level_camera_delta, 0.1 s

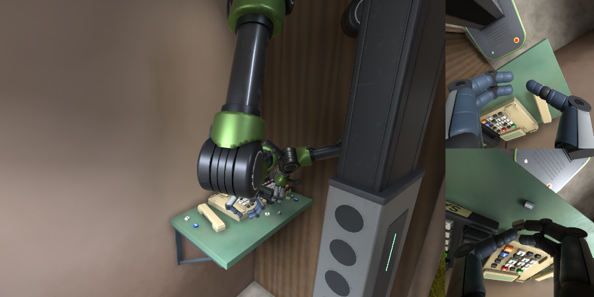R 234 540 930, -18 98 -2, -17 -5 -98, 5, tips 0 -12 128, 12 14 131, -12 5 129. L 75 464 691, 0 100 0, -100 0 -10, 18, tips 0 18 130, 12 -17 131, -12 -17 131. Base. Camera 1392, 0 30 95, 100 0 0

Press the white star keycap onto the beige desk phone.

R427491492500560499495t500505497i500494497m500500500 L499500501500500500501t500500500i500500500m500500500 B500500500
